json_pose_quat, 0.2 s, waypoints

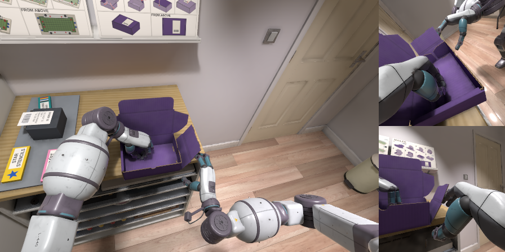R 627 -51 913, 83 4 -56, 45 -65 61, 86, tips 21 5 153, 30 111 155, 6 110 154. L 778 113 901, 0 -1 -100, 24 97 -1, 0, tips 22 -52 151, 29 -70 153, 6 -72 153. Base. Camera 330 243 1630, 52 -42 -74, -50 -86 14
{"right": {"position": [0.627, -0.051, 0.913], "rotation": [0.179, 0.799, 0.377, 0.434], "gripper": 0.086, "thumb": [0.021, 0.005, 0.153], "index": [0.030, 0.111, 0.155], "middle": [0.006, 0.110, 0.154]}, "left": {"position": [0.778, 0.113, 0.901], "rotation": [0.002, 0.120, 0.993, -0.005], "gripper": 0.000, "thumb": [0.022, -0.052, 0.151], "index": [0.029, -0.070, 0.153], "middle": [0.006, -0.072, 0.153]}, "base": [0.000, 0.000, 0.000]}

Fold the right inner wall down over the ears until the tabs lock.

{"right": {"position": [0.630, -0.048, 0.929], "rotation": [0.211, 0.806, 0.413, 0.367], "index": [0.030, 0.112, 0.155], "middle": [0.006, 0.111, 0.154]}, "left": {"position": [0.778, 0.117, 0.883], "rotation": [0.001, 0.120, 0.993, 0.000], "gripper": 0.010, "thumb": [0.021, -0.044, 0.153], "index": [0.030, -0.074, 0.154], "middle": [0.006, -0.074, 0.154]}}
